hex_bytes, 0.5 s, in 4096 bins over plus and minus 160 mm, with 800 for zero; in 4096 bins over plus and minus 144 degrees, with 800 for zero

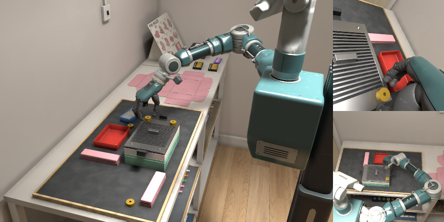R -64 625 1113, 1 100 0, -89 1 -45, 40, tips 15 19 124, 23 74 125, 7 74 125, -10 39 63, -21 40 58. Base. Camera 743, 1 48 88, 100 -2 0

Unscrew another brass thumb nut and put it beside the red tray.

7F07F88097FB803A4D93080080080080080080080080080080181181F800800800800800800
